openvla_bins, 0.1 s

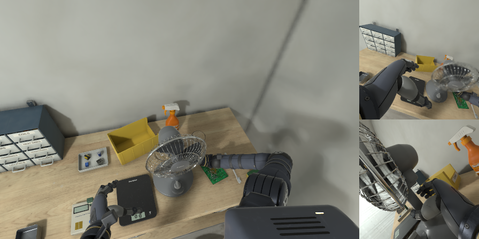R -13 218 988, -79 45 -43, -57 -80 21, 48, tips 15 15 124, 21 78 125, 4 78 126, -12 78 122, -28 80 109. L -162 234 614, 49 5 87, 73 53 -43, 96, tips 15 12 123, 21 -106 124, 3 -106 126, -12 -107 121, -28 -103 103. Camera 1006, 4 -66 -75

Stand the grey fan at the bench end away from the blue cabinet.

120 132 124 128 128 128 106 128 128 128 128 128 128 128 128 128 128 128 128 128 128 128 128 128 128 128 128 128 255 128 128 128 128 128 128 128 128 128 128 128 128 128 128 128
